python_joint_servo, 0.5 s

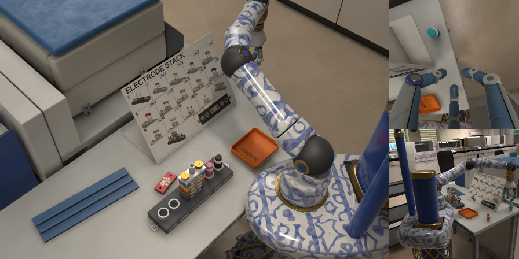R joints 48 67 -77 72 63 86 69, 125 -558 1003, -1 1 -100, -100 9 1, 34, tips 0 -25 146, 21 12 147, -21 12 147. Torso joints 577. Base. Camera 445 692 2111, -5 -64 -77, -100 8 0
arm.servo_j([0.837, 1.162, -1.343, 1.261, 1.098, 1.497, 1.198])
arm.gripper.move(0.034)
arm.move_thumb(0.000, -0.025, 0.146)
arm.move_index(0.021, 0.012, 0.147)
arm.move_middle(-0.021, 0.012, 0.147)
torso.move(0.577)
base.move(0.000, 0.000, 0.000)

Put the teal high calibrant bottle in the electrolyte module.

arm.servo_j([0.957, 1.294, -1.242, 0.814, 1.142, 1.534, 1.391])
arm.gripper.move(0.033)
